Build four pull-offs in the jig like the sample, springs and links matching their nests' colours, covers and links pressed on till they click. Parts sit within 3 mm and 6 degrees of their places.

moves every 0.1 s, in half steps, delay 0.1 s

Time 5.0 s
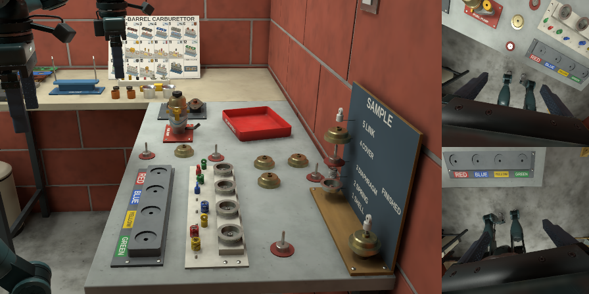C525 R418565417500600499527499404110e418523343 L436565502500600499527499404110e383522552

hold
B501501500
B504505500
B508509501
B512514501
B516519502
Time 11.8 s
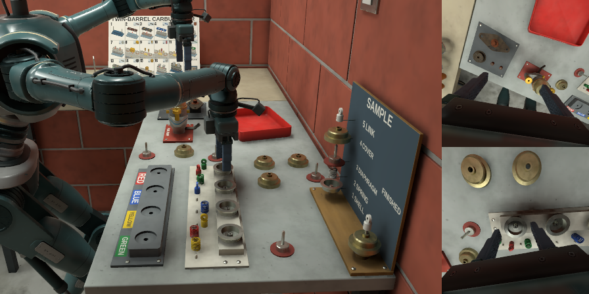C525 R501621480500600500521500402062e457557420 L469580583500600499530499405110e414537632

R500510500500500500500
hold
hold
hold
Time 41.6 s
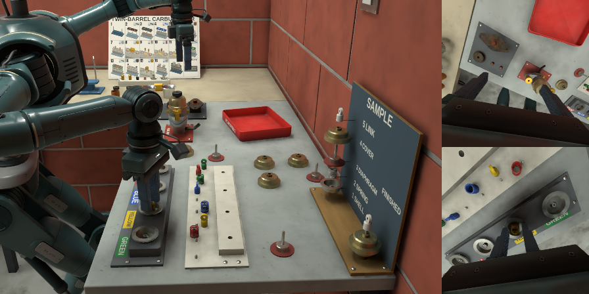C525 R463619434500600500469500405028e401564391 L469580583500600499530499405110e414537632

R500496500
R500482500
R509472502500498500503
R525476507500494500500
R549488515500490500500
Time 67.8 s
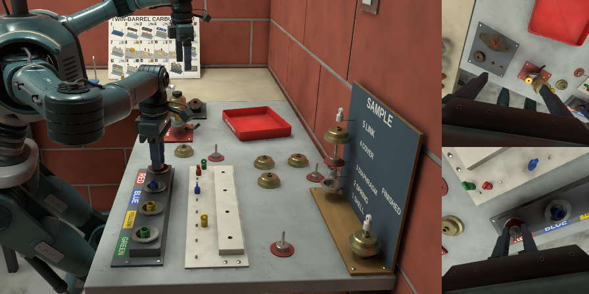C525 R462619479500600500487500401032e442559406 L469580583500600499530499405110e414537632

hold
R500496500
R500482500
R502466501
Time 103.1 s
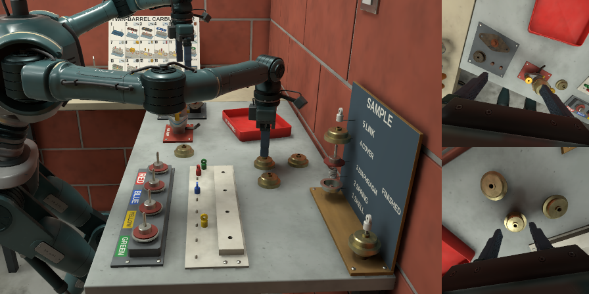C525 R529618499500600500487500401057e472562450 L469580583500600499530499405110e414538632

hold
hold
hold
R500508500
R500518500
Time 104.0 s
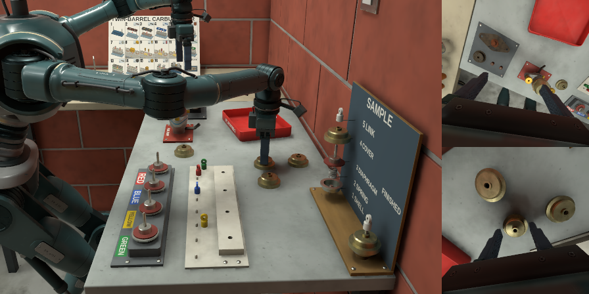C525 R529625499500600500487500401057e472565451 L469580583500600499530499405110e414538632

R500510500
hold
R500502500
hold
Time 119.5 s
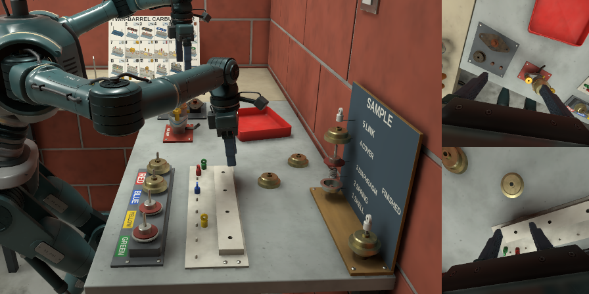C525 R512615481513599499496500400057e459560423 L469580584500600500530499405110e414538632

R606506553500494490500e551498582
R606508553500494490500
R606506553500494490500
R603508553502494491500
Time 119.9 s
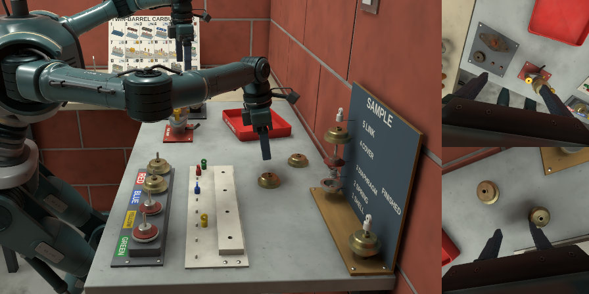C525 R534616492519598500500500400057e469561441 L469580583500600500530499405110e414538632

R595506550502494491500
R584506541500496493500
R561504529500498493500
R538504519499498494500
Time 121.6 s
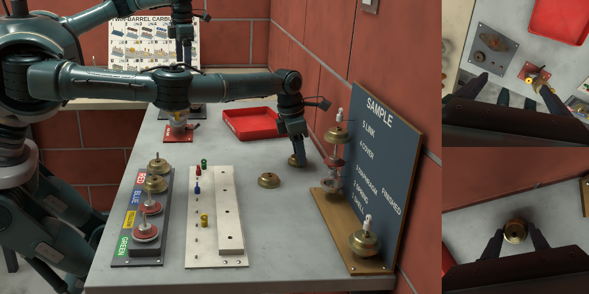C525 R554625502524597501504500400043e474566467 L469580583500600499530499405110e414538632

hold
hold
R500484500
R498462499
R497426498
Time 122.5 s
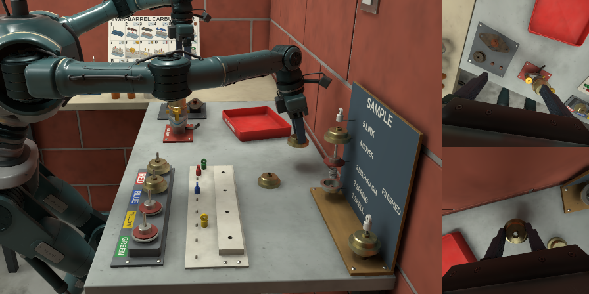C525 R550607499524597501504500400042e473556455 L469580584500600499530499405110e414538632

R416488429500500500500
R407500424
R407502424
R408500425
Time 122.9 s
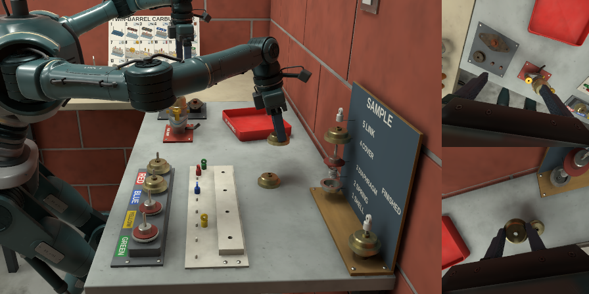C525 R533604485525597501504500400042e463556430 L469580583500600499530499405110e414538632

R408502423
R408502423
R407502424
R408502425
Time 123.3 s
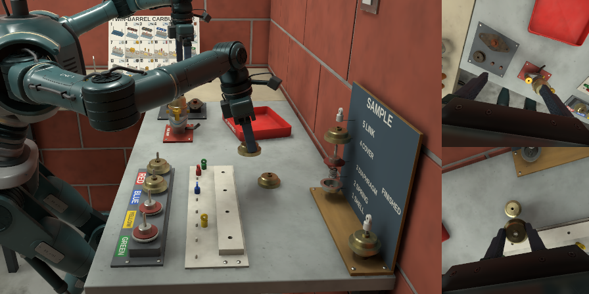C525 R513604469525597501504500400042e448558411 L469580583500600499530499405110e414538632

R408502423
R408502423
R407502424
R408502425497500500500
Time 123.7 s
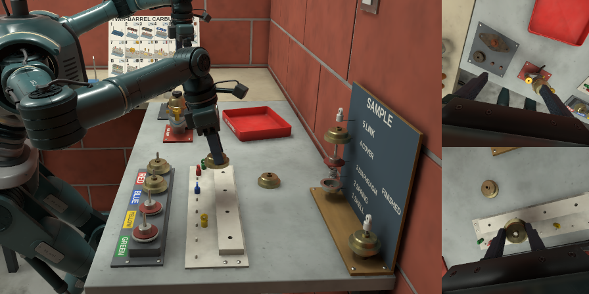C525 R494604454525597502504501400042e427559397 L469580583500600499530499405110e414538632

R410502424e379510461
R416502429e381516472 Le500500500
R426502439
R447500457
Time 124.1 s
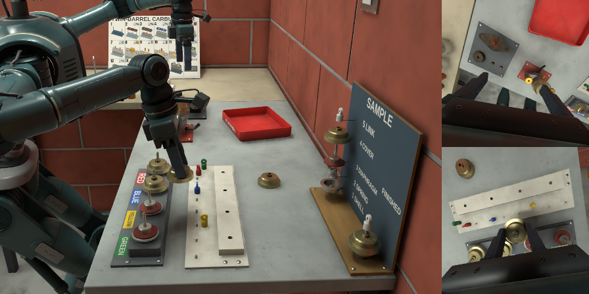C525 R476604439525597501504500400042e402562391 L469580583500600499530499405110e414538632

R466502472
R485500486
hold
R500500500
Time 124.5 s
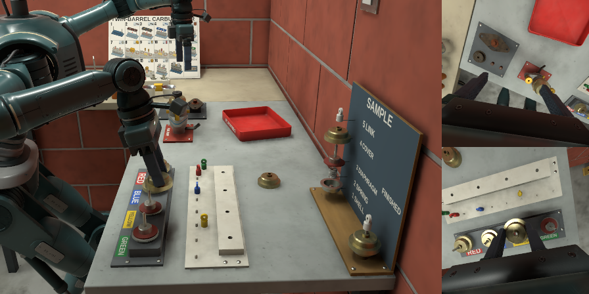C525 R470604434524597501504500400042e395562391 L469580583500600499530499405110e414538632

hold
hold
R491500498
R480502497
R477510497
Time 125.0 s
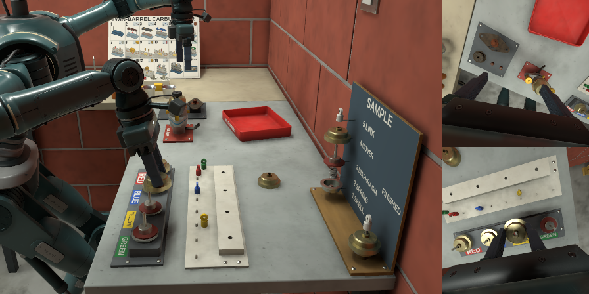C525 R468604434524597501504500400042e393562391 L469580583500600499530499405110e414538632

R481520495
R487526498
R491528498
R498530499e494504501
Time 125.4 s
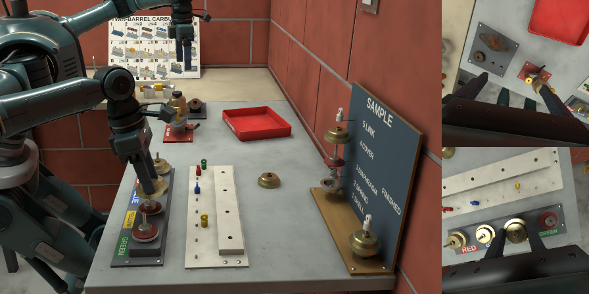C525 R465609433524597501504500400042e389562392 L469580583500600499530499405110e414538632

R500532500
R502532501
R500530500
R500524500
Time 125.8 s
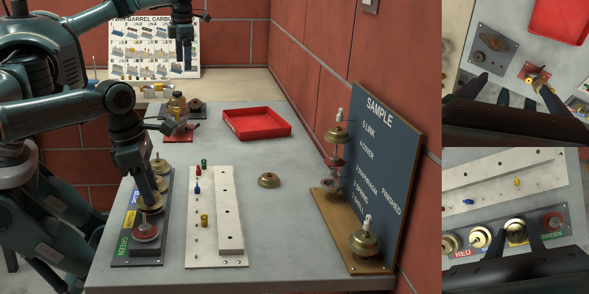C525 R465616434524597501504500400042e389562392 L469580583500600499530499405110e414538632

R500518500
hold
hold
R499508502
hold
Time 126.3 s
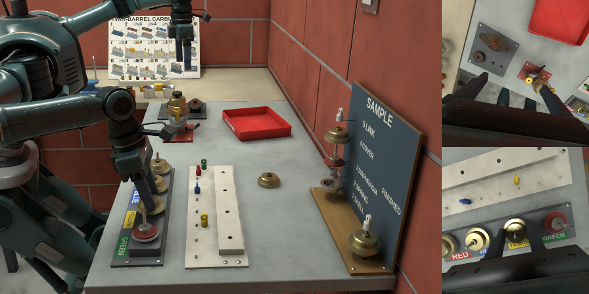C525 R465617433525597501504500400042e389562392 L469580584500600499530499405110e414538632

R499506502
R499492502
R499474502
R500448500e503506500
R500434500e506510499
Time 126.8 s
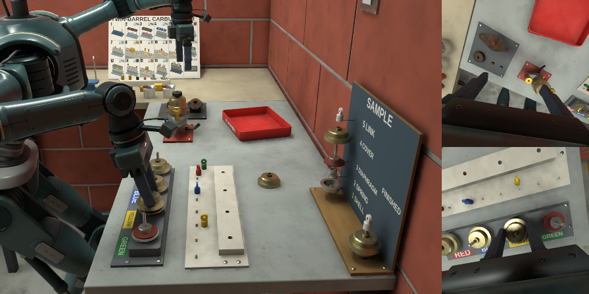C525 R465612434524597501504500400042e389562392 L469580584500600499530499405110e414538632

R507444500
R516466502
R523488503
R525496504
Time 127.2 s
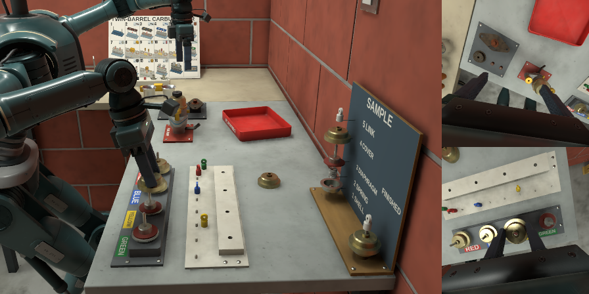C525 R467604434524597501504500400042e393563391 L469580584500600499530499405110e414537632

R516500502
hold
hold
hold
hold
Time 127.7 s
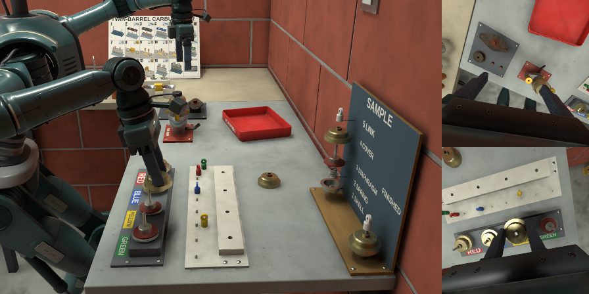C525 R470604434524597501504500400042e395562391 L469580583500600499530499405110e414537632

R491502498
R481504498
R477512497
R482520497
R487528498
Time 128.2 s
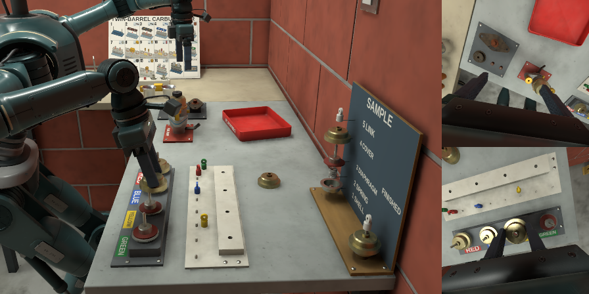C525 R466605434524597501504500400042e391562391 L469580584500600499530499405110e414537632

R494528498
R497530500
R500532500e497504500
R500532500
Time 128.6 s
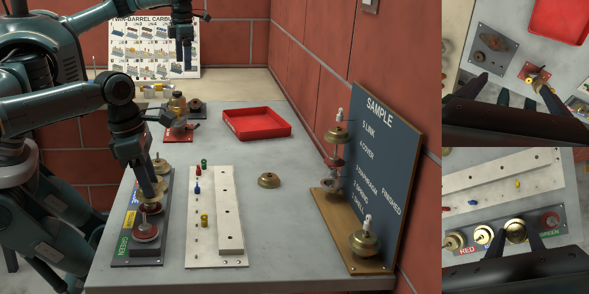C525 R465612434524597501504500400042e389562392 L469580584500600499530499405110e414538632

R500530500
R500524500
R500518500
hold
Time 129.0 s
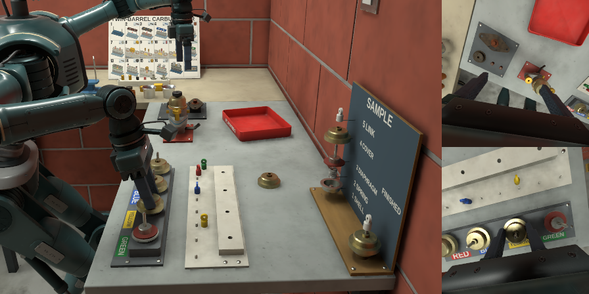C525 R465617434524597501504500400042e389562392 L469580583500600499530499405110e414538632

R499508502
hold
hold
R499492502
R499474502
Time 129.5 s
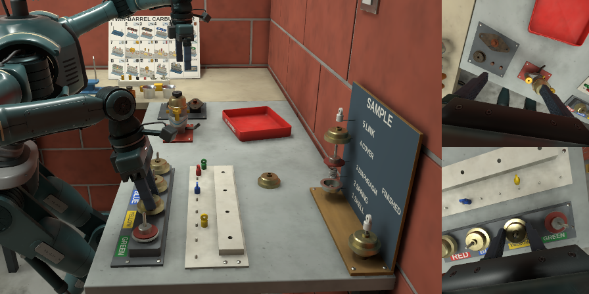C525 R465617434525597501504500400042e389562392 L469580584500600499530499405110e414538632

R500446500
R500432500e506510499
R507444500
R516466502
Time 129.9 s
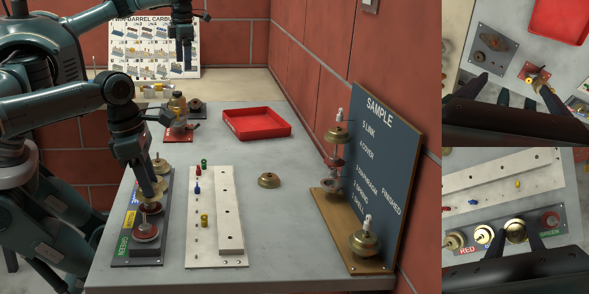C525 R465606434524597501504500400042e390563391 L469580584500600499530499405110e414537632

R523486503
R525496504
R517502501
hold
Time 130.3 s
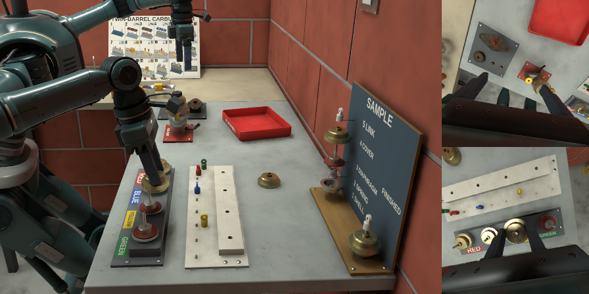C525 R469604434524597501504500400042e396562391 L469580583500600499530499405110e414537632

R500500500
hold
hold
R490500500
R480502497
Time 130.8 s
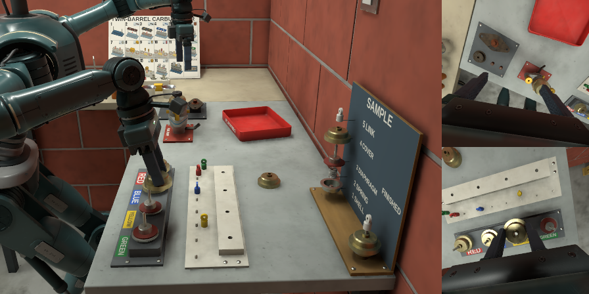C525 R470604434524597501504500400042e395562391 L469580583500600499530499405110e414537632

R477512497
R481522498
R486530499
R493530500
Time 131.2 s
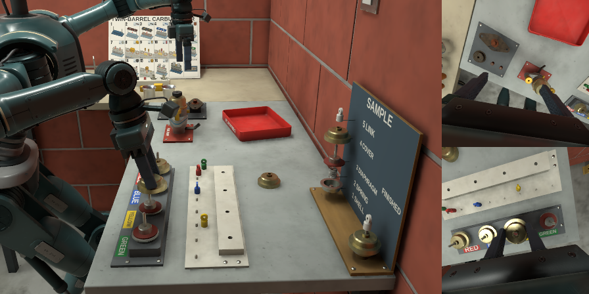C525 R465607434524597501504500400042e390562391 L469580583500600499530499405110e414537632

R497530500
R500532500e497504500
R500532500
R500530500
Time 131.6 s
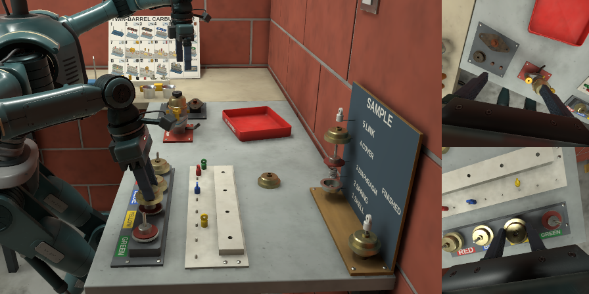C525 R465614434524597501504500400042e389562392 L469580584500600499530499405110e414538632

R500524500
R500518500
hold
hold
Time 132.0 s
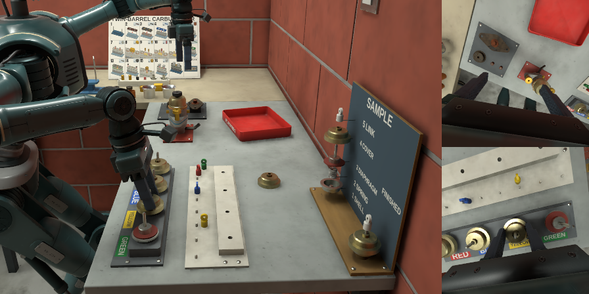C525 R465618434524597501504500400042e389562392 L469580584500600499530499405110e414538632

R500502500
hold
R500504500
R500510500
R500516500
R500522500
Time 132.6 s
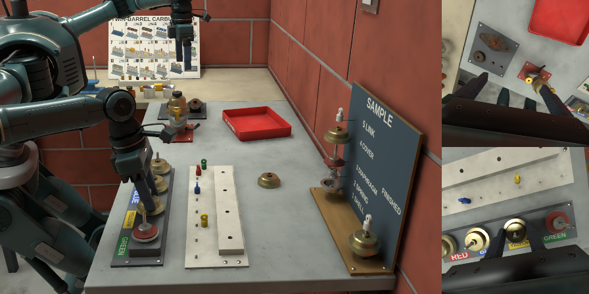C525 R465618434525597500504499400042e389562392 L469580584500600499530499405110e414538632

R500526500502500501500
hold
hold
hold
R500512500
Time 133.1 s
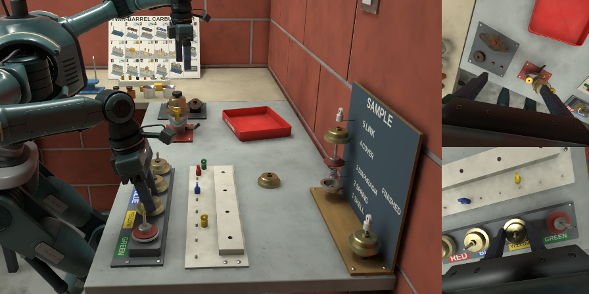C525 R465619434526597501504500400042e389561392 L469580584500600499530499405110e414538632

R500504500
R500500500
R500498500502500501512
R500498500500500500500
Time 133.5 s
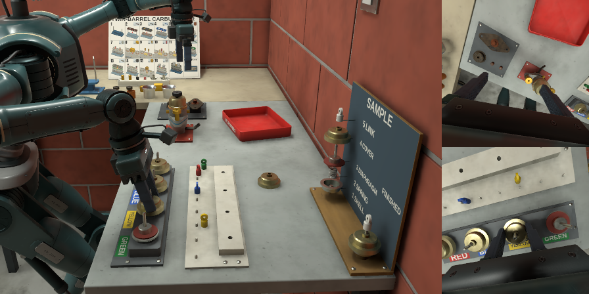C525 R465619434524597501504500400043e389562392 L469580584500600499530499405110e414538632

hold
R500498500
R500496500
R500482500
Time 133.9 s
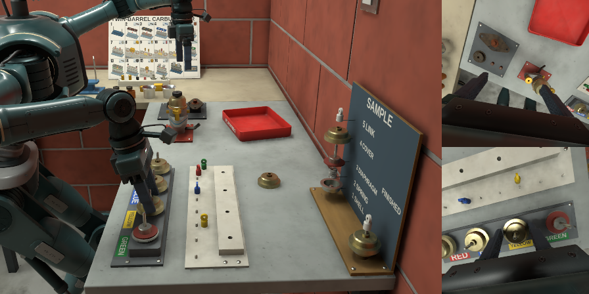C525 R465618434525597501504500400054e389561392 L469580583500600499530499405110e414538632

R503470502e509506502
R514470511500502503500e533504500
R534478521501504506503e564500498
R561492539501504508500e606492503
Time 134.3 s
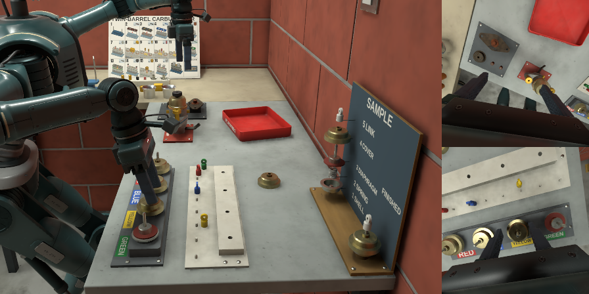C525 R468612436523597501502500400057e395562391 L469580583500600499530499405110e414538632

R583504553500506510500
R592510560500508510500
R594510561500508510500
R596508563501506508500
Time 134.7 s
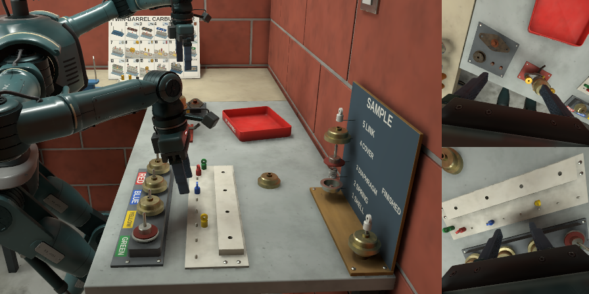C525 R486614447516599500497500400057e423560396 L469580583500600500530499405110e414538632

R597510561501506508500e616494558
R597510561501506508500e608490567 Le500498500
R596510563500508510500
R596508563501508508500
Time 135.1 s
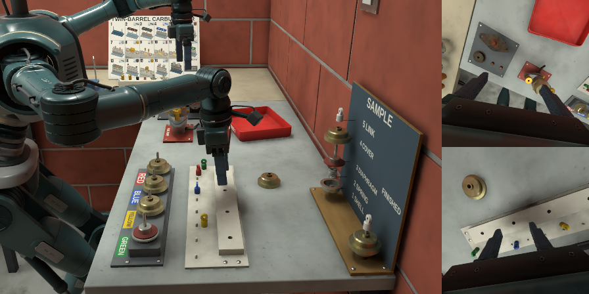C525 R507616460508600499492500400057e447559410 L469580583500600500530500405110e414538632

R594510561503506510500
R589510555503506510500
R578508549502506507500
R556506535500504503500
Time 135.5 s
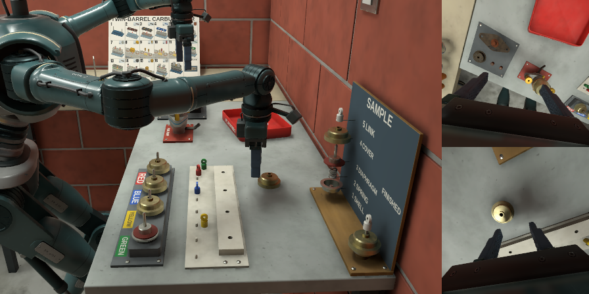C525 R525618472501600500487500401057e463559428 L469580584500600500530499405110e414537632

R537504521499502502500
R517502508
hold
R500500497501500498500
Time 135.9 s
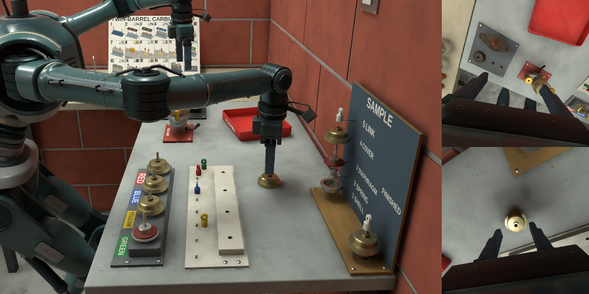C525 R529618475500600500486500401057e466560435 L469580583500600499530499405110e414537632

hold
hold
hold
R500510500
R501520498
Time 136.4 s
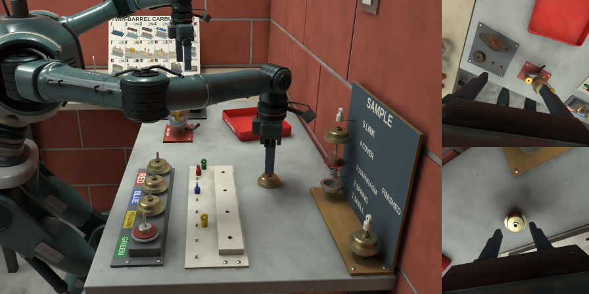C525 R530618474501600500486500401057e466560434 L469580583500600499530499405110e414537632

R501530498
R501534498
R500532500
R500522500500500500475
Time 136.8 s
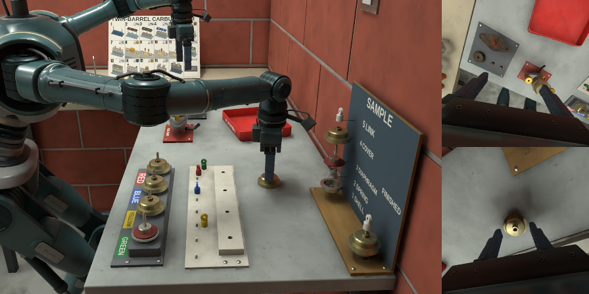C525 R530624474500600500486500401057e466563434 L469580583500600499530499405110e414537632

R500510500
R500504500
R500502500
hold
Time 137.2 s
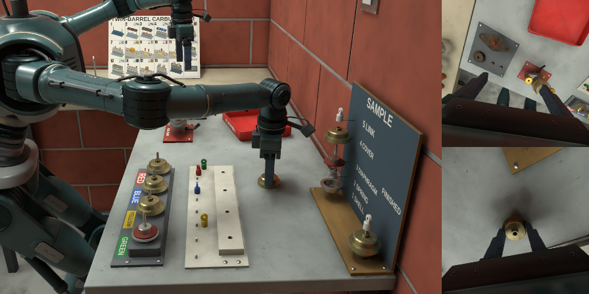C525 R530626474500600500486500401042e466563434 L469580583500600499530499405110e414537632

hold
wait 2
R500486500
R500466500
R500434497
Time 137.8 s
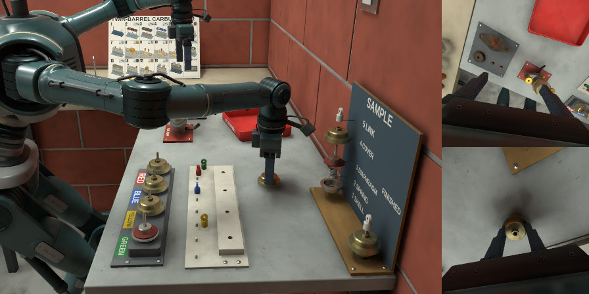C525 R530624474500600500486500401041e466562434 L469580583500600499530499405110e414537632

R495412494
R483414479
R467432465e477466460
R451460442
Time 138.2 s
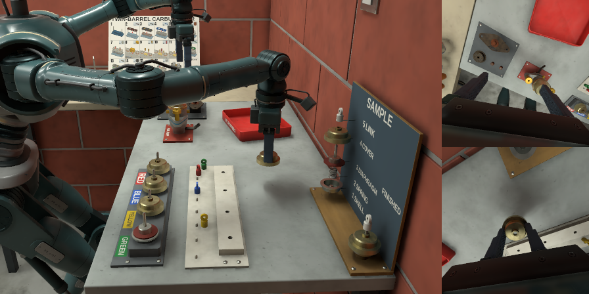C525 R526607470501600500486500401041e463555429 L469580584500600499530499405110e414538632

R437482427
R429496418
R427500417
R427500417
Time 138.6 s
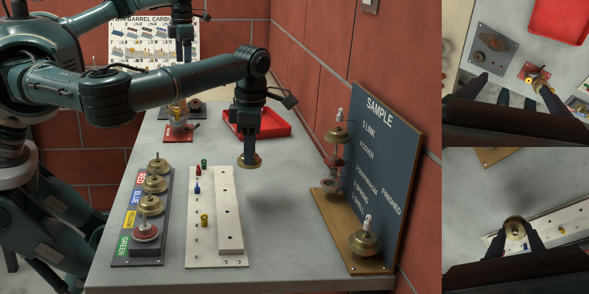C525 R512605454501600501486501401041e449556412 L469580583500600499530499405110e414538632

R427500417499500502500
R429500418
R429500418
R429500418
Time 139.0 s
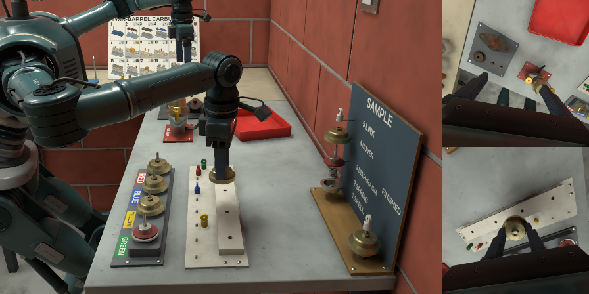C525 R497605437500600500486500401041e432559400 L469580583500600499530499405110e414538632

R427500417
R427502417
R429502418498500499500
R437500427
